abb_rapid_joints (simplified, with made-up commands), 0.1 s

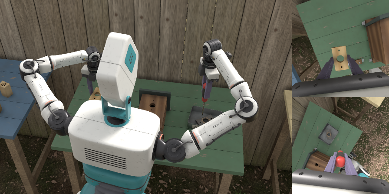R joints 128 50 -101 92 -65 108 -75, 440 -290 363, 0 -1 -100, -89 -46 0, 29. L joints 113 54 -108 105 -77 88 48, 448 270 196, 0 1 -100, 0 -100 -1, 55. Torso joints 330. Base. Camera -804 -384 1489, 69 21 -69, 30 -95 0
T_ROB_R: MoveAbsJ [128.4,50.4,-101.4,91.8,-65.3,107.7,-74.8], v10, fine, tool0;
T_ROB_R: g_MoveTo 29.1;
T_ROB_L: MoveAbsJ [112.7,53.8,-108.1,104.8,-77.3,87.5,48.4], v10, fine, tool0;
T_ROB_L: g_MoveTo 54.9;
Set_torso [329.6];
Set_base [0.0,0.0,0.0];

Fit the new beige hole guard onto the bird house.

T_ROB_R: MoveAbsJ [128.4,50.5,-101.4,91.8,-65.3,107.7,-74.8], v10, fine, tool0;
T_ROB_R: g_MoveTo 0.0;
T_ROB_L: MoveAbsJ [110.9,45.5,-106.4,102.0,-76.1,86.1,55.2], v400, fine, tool0;
T_ROB_L: g_MoveTo 44.9;
